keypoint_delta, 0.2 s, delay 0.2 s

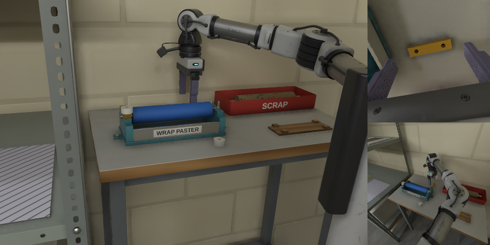R 20 286 1007, -1 100 0, -31 0 95, 96. Camera 350, 1 35 94, 100 -3 0

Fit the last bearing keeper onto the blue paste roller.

R506545501501500501500500501
